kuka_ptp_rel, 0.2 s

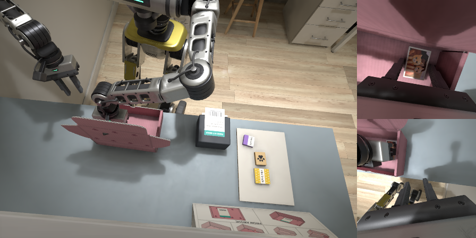R joints 109 50 -109 123 91 -64 41, 404 -132 955, 20 23 -95, 52 -85 -9, 33. L joints 91 15 -109 93 75 -71 93, 470 30 840, 24 4 -97, 18 -98 0, 64. Torso joints 386. Base. Camera 657 304 1586, -39 -7 -92, -30 95 5

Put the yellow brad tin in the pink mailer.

R: PTP_REL {A1 -0.01, A2 -0.02, A3 0.01, A4 -0.07, A5 0.04, A6 0.00, A7 -0.06}
L: PTP_REL {A1 3.23, A2 1.03, A3 2.99, A4 1.82, A5 3.24, A6 -3.56, A7 -0.96}
